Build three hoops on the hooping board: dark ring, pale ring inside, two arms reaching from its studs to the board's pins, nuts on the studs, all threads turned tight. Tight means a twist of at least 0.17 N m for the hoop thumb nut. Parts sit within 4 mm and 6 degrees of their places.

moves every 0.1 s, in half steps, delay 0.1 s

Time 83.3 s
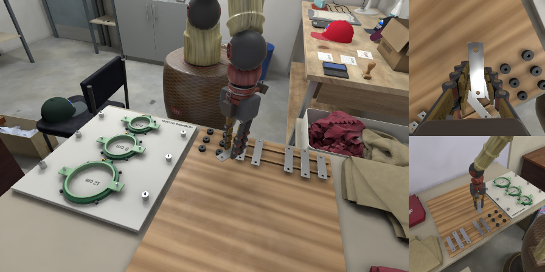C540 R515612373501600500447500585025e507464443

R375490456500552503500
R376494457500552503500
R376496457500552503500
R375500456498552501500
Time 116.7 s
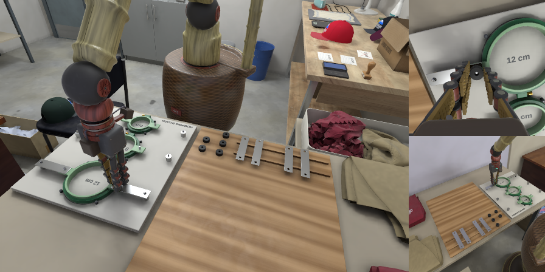C540 R446623354500600500432500573022e473483427

R500498503500630500500
R500498503500630500500
R500496503499630498500
R501496504500630500500
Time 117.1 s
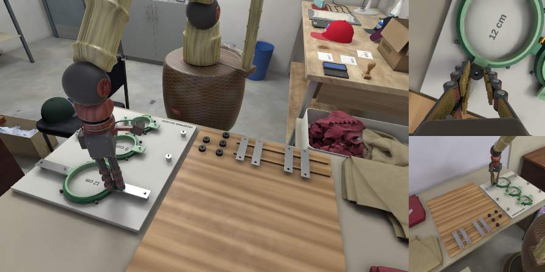C540 R446623354500600500503500600022e473483427

R501496504500628500500
R500498503500628500500
R500496503500630500500
R500496503500622500500
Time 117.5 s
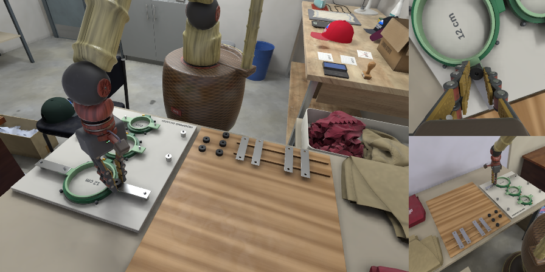C540 R446623354500600500580500560022e473483427

R500498503498580501500
R500496503498534501500
Re495502484
R500496503500500500500
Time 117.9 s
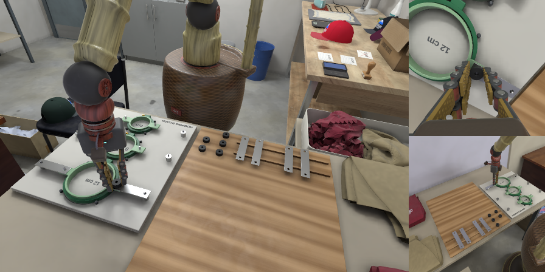C540 R446623354500600500596500528022e473483427

hold
hold
R500496503500500500510
hold
hold
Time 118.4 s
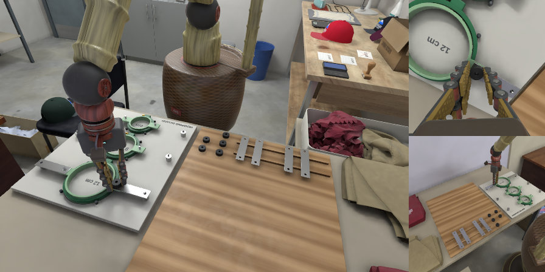C540 R446623354500600500596500528023e473482427

hold
hold
hold
R500498503500472500500
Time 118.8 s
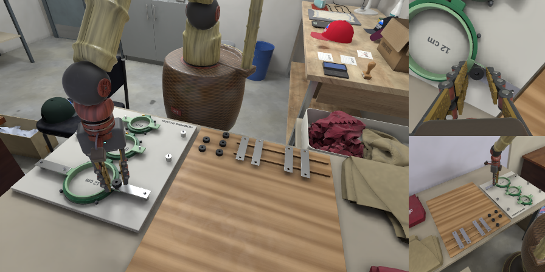C540 R446623354500600500596500529033e473482427

R500498503500426500500
R501496504500388500500
R500496503500374500500
R500496503500370500500
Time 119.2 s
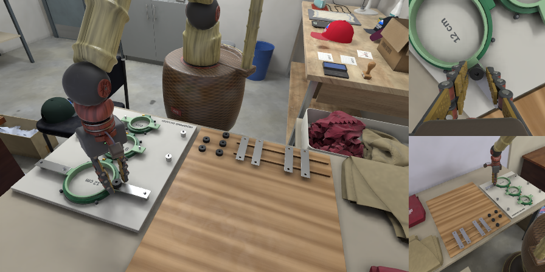C540 R446623354500600500550500587033e473482427

R500496503500370500500
R500496503500370500500
R500496503500370500500
R500496503500370500500
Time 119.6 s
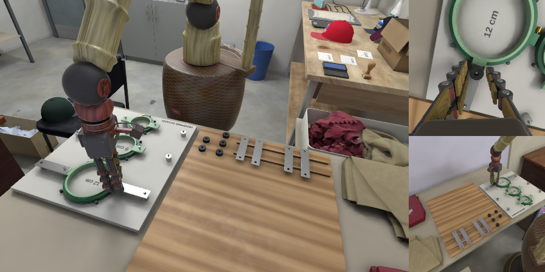C540 R446623354500600500474500596033e473483427

R498496501498370501500
R498496501498372501500
R500496503500372500500
R500496503501370502500
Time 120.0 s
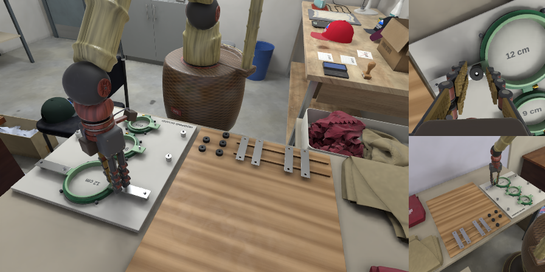C540 R446623354500600500408500540033e473483427

R500496503501370502500
R500498503500370500500
R500496503500370500500
R498496501500370500500
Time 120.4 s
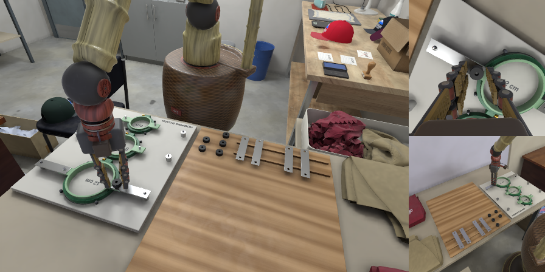C540 R446623354500600500418500443033e473483427

R501496502500372500500
R501496502500372500500
R501498502498370501500
R501496502498370501500
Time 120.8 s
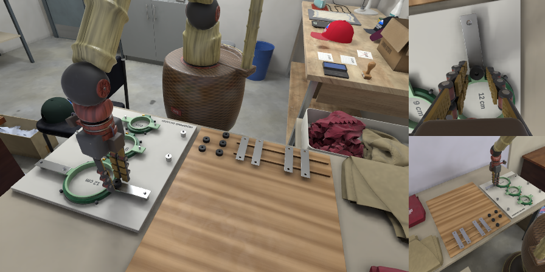C540 R446623353500600500481500402033e473483427

R501496504500370500500
R501496504501372502500
R500496503500372500500
R501496502500398500500
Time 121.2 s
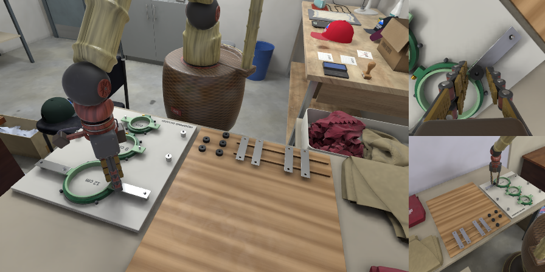C540 R446623353500600500572500431033e473483427

R500496503500444500500
hold
hold
hold
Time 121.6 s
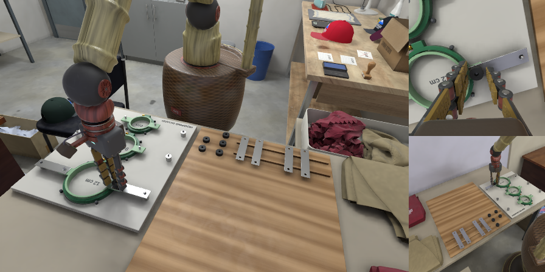C540 R446623354500600501581500442033e473483427

R500496503500500500485
hold
hold
hold
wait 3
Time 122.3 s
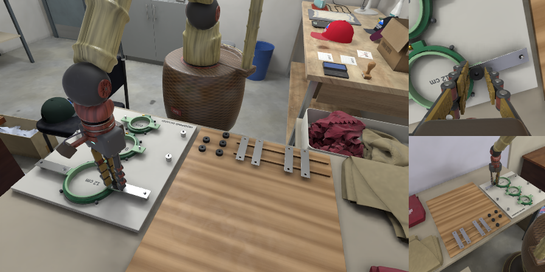C540 R446623354500600501581500442023e473483427

hold
R500496503497528500500
R500496503497574500494
R500496503500612500500
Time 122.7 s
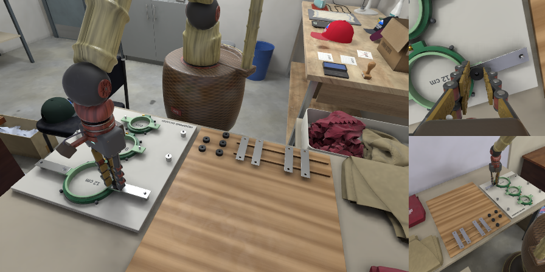C540 R446623354500600500567500426023e473483427

R498496501500628500500
R498496501499630498500
R500496503499630498500
R500496503500630500500
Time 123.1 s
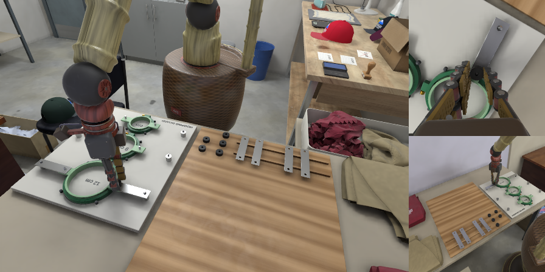C540 R446623353500600500485500401023e473483427

R500496503500630500500
R500496503499628498500
R498496504497628500500
R498496504500630500500
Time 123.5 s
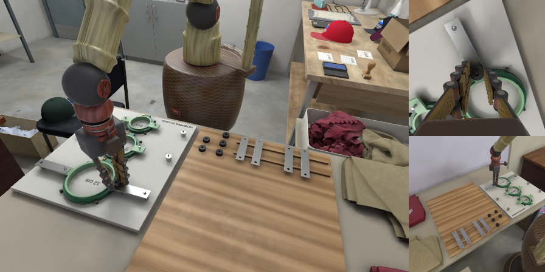C540 R446623353500600500420500440023e473483427

R499496506500630500500
R499496506500630500500
R499496506500630500500
R499496506500630500500
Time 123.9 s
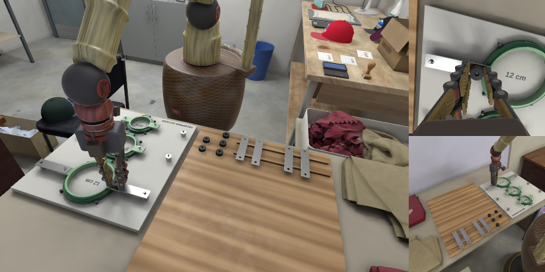C540 R446623353500600500403500526023e473483427

R499496506500630500500
R501496504500630500500
R501496504500630500500
R501496504500628500500
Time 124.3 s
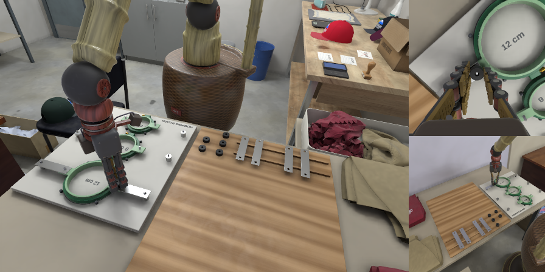C540 R446623354501600500460500592023e473483427

R501496504500628500500
R501496504500630500500
R500496503500630500500
R501496502500630500500
